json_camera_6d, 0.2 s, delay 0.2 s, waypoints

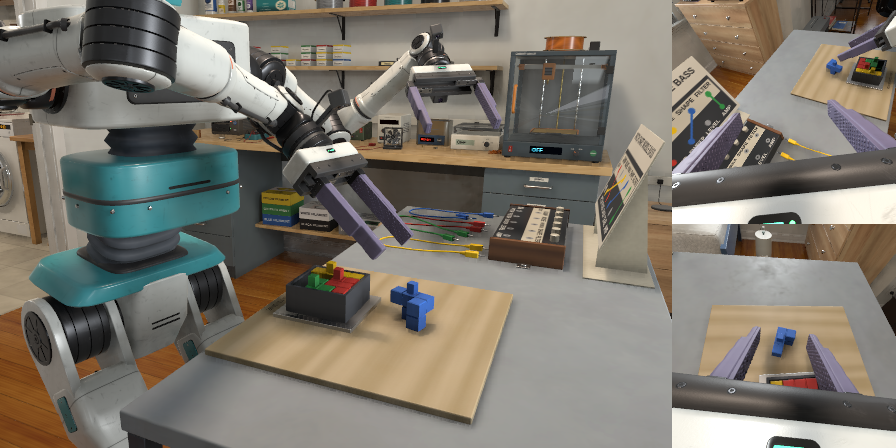R 74 23 733, 62 75 -25, -57 21 -79, 70. L 244 -197 1027, 15 75 -64, -99 9 -13, 128. Base. Camera 336, 1 -96 -27
{"right": {"position": [0.074, 0.023, 0.733], "rotation": [0.540, -0.632, -0.556, -0.570, 0.211, -0.794], "gripper": 0.070}, "left": {"position": [0.244, -0.197, 1.027], "rotation": [0.045, -0.650, -0.758, -0.987, 0.087, -0.133], "gripper": 0.128}, "base": [0.000, 0.000, 0.000]}

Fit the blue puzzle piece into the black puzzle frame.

{"right": {"position": [0.102, 0.038, 0.720], "rotation": [0.518, -0.616, -0.593, -0.626, 0.200, -0.754], "gripper": 0.070}, "left": {"position": [0.244, -0.197, 1.027], "rotation": [0.045, -0.650, -0.758, -0.987, 0.087, -0.133], "gripper": 0.128}, "base": [-0.001, 0.000, 0.000]}
